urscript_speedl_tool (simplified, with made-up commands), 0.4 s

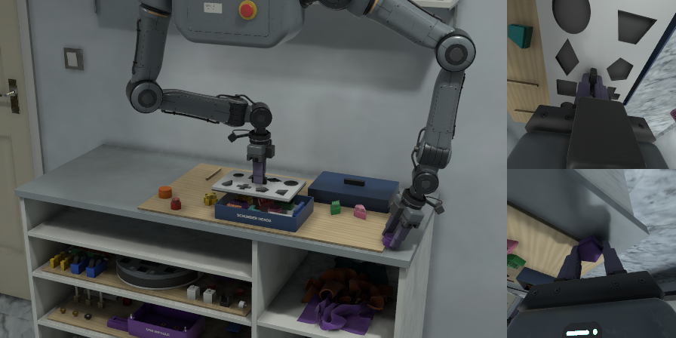R 403 897 1884, -35 93 13, 29 24 -92, 40. L 24 816 2143, 0 100 1, -38 1 -93, 12. Base. Camera 928, 0 34 94, 100 -1 0

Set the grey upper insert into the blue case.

right: speedl(in_tool([0.000, 0.000, 0.000, 0.00, 0.00, 0.00]), a=5)
right: rq_move(173)
left: speedl(in_tool([0.077, 0.088, 0.028, 0.00, 0.00, 0.00]), a=5)
left: rq_move(255)
set_base([0.000, 0.000, 0.000])
